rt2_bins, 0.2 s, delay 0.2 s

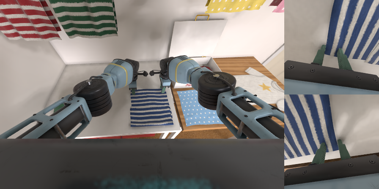R 613 -141 133, -5 0 -100, 100 6 -5, 34. L 599 59 133, -4 0 -100, -100 -7 4, 34. Base. Head 0 55. Camera 142 0 738, 58 0 -82, 0 -100 0

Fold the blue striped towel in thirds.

0 128 128 128 128 128 128 176 128 128 128 128 128 128 176 128 128 128 128 128
